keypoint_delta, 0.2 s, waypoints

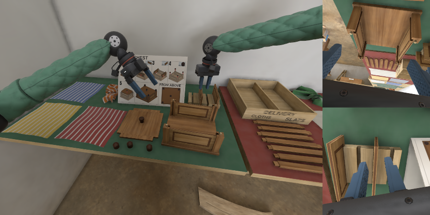R 236 357 666, 0 100 0, -99 0 -11, 28. L -52 279 508, 58 78 -23, 37 0 93, 110. Camera 503, 0 60 80, 100 0 0

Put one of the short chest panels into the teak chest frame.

R505502534503499495502500508 L500500500
